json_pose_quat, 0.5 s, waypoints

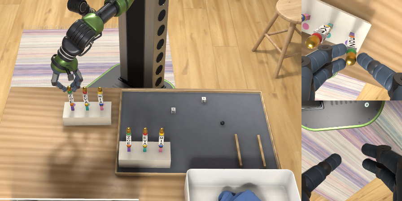R 73 -199 641, 0 -1 -100, 100 0 0, 27, tips 0 -23 145, 12 22 147, -12 22 147. L 639 279 988, -2 0 -100, 85 -53 -2, 14, tips 0 16 145, 12 -15 147, -12 -15 147. Base. Camera 1330 1181 2102, -54 -42 -73, -63 78 2
{"right": {"position": [0.073, -0.199, 0.641], "rotation": [0.003, 0.706, 0.708, -0.001], "gripper": 0.027, "thumb": [0.000, -0.023, 0.145], "index": [0.012, 0.022, 0.147], "middle": [-0.012, 0.022, 0.147]}, "left": {"position": [0.639, 0.279, 0.988], "rotation": [0.005, -0.875, -0.484, 0.006], "gripper": 0.014, "thumb": [0.000, 0.016, 0.145], "index": [0.012, -0.015, 0.147], "middle": [-0.012, -0.015, 0.147]}, "base": [0.000, 0.000, 0.000]}

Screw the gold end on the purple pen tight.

{"right": {"thumb": [0.000, -0.023, 0.146], "index": [0.012, 0.021, 0.147], "middle": [-0.012, 0.021, 0.147]}, "left": {"position": [0.640, 0.279, 0.987], "rotation": [0.004, -0.784, -0.621, 0.004], "gripper": 0.002, "thumb": [0.000, 0.010, 0.145], "index": [0.012, -0.008, 0.147], "middle": [-0.012, -0.007, 0.147]}}
